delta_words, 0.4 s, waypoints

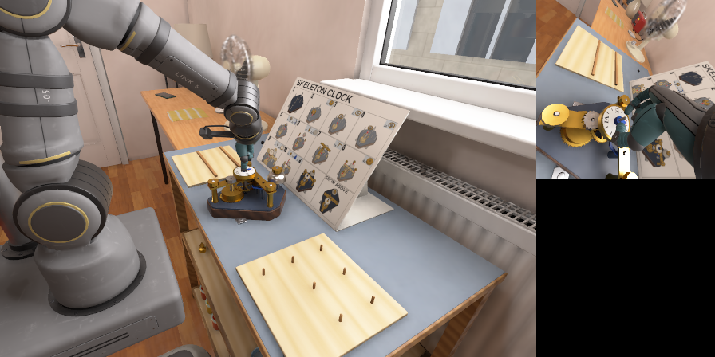R -52 324 618, 0 100 0, 7 0 100, 10, tips 14 23 91, 15 55 92, 6 36 61. Base. Camera 428, 0 50 87, 100 -1 0

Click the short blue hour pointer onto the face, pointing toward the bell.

R down 3 open 1i500500500m500500501
